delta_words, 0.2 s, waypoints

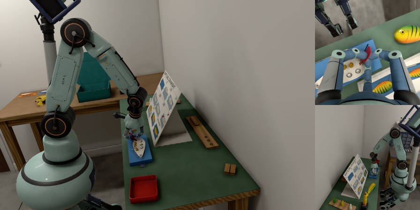R -188 581 983, -26 92 28, 64 -5 77, 0, tips 0 -9 132, 6 5 132, -6 5 132. Base. Camera 625, -4 40 92, 99 10 0

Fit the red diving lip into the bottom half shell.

R down 1 close 1t500505497i495496495m505495496
